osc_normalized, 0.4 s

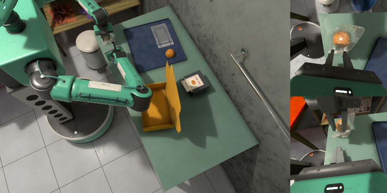R 416 52 27, -9 78 -62, 99 11 0, 0. L 420 139 42, 0 0 -100, 98 -20 0, 29. Base. Camera 305 -747 1187, 15 33 -93, 91 -41 0

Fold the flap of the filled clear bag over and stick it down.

[0.000, 0.000, 0.000, 0.000, 0.000, 0.000, 1.00, 0.002, 0.000, 0.000, 0.000, 0.000, 0.000, 0.69, 0.000, 0.000, 0.000]
